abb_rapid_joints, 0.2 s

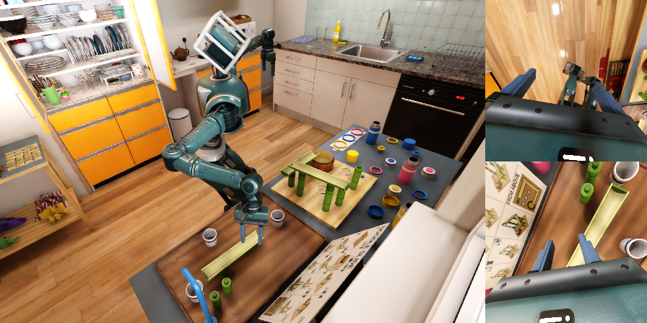R joints 94 128 -99 105 -115 81 -98, 129 -696 163, -7 -36 -93, -98 21 -1, 47. L joints 146 80 -110 119 -63 115 -116, 302 359 388, 1 0 -100, 34 -94 1, 110. Torso joints 365. Base. Camera 131 -1189 896, -2 79 -62, 100 -3 -6
T_ROB_R: MoveAbsJ [94.1,128.0,-99.1,104.6,-115.2,80.7,-98.4], vmax, fine, tool0;
T_ROB_R: g_MoveTo 47.0;
T_ROB_L: MoveAbsJ [146.5,79.8,-110.1,119.0,-63.0,115.4,-116.4], vmax, fine, tool0;
T_ROB_L: g_MoveTo 110.0;
Set_torso [364.5];
Set_base [0.0,0.0,0.0];

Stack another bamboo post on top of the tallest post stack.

T_ROB_R: MoveAbsJ [95.1,129.6,-100.8,95.8,-114.5,75.6,-107.5], vmax, fine, tool0;
T_ROB_L: MoveAbsJ [146.4,79.9,-110.2,119.1,-63.0,115.4,-116.4], vmax, fine, tool0;
Set_base [0.1,0.1,0.0];
